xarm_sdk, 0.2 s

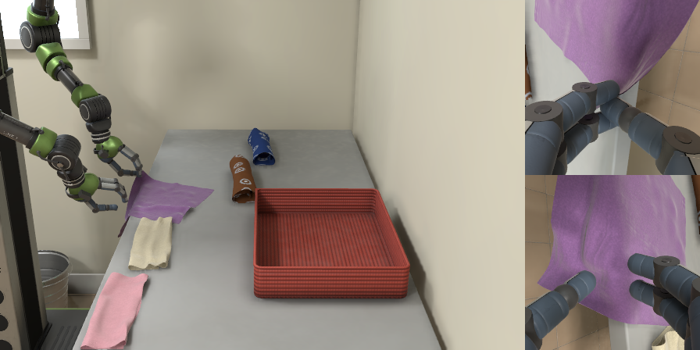R 266 -96 827, 67 46 -59, 67 -2 75, 25, tips 0 -22 146, 12 20 147, -12 20 147. L 285 115 830, 74 -10 -66, -67 1 -74, 0, tips 0 -1 144, 12 -3 147, -12 1 145. Base. Camera 671 -1801 1587, 0 93 -37, 100 0 0
right.set_servo_cartesian([265.9, -96.1, 826.6, 128.2, -18.6, 110.6])
right.set_gripper_position(167)
right.move_thumb(0.0, -21.7, 145.6)
right.move_index(11.5, 20.2, 146.5)
right.move_middle(-11.5, 20.3, 146.5)
left.set_servo_cartesian([285.5, 115.1, 830.5, -131.7, -3.3, -94.9])
left.set_gripper_position(0)
left.move_thumb(0.0, -0.7, 143.6)
left.move_index(11.5, -3.3, 147.4)
left.move_middle(-11.5, 0.6, 145.3)
base.move(0.0, 0.0, 0.0)

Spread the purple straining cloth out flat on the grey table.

right.set_servo_cartesian([260.9, -99.3, 827.8, 129.4, -17.6, 109.0])
right.set_gripper_position(205)
right.move_thumb(0.0, -24.1, 145.5)
right.move_index(11.5, 22.9, 146.5)
right.move_middle(-11.5, 22.9, 146.4)
left.set_servo_cartesian([285.6, 115.0, 830.5, -131.7, -3.3, -94.9])
left.move_thumb(0.0, -24.1, 127.8)
left.move_index(11.5, 20.4, 133.9)
left.move_middle(-11.5, 19.0, 134.4)
